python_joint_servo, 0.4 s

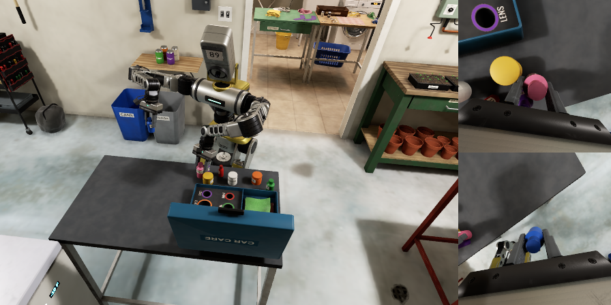R joints 99 79 -78 141 -85 95 -119, 316 -265 193, 26 0 -97, 2 -100 0, 33. L joints 110 18 -124 131 -115 64 116, 337 58 47, 34 -2 -94, -7 -100 0, 41. Torso joints 380. Base. Camera 1175 656 1040, -67 -35 -65, -49 87 4
right.servo_j([1.734, 1.377, -1.356, 2.465, -1.487, 1.659, -2.071])
right.gripper.move(0.033)
left.servo_j([1.917, 0.311, -2.161, 2.293, -2.000, 1.120, 2.016])
left.gripper.move(0.041)
torso.move(0.380)
base.move(0.000, 0.000, 0.000)

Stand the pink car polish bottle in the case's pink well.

right.gripper.move(0.029)
left.servo_j([1.917, 0.311, -2.162, 2.292, -1.999, 1.120, 2.016])
left.gripper.move(0.037)
base.move(0.002, 0.001, 0.020)
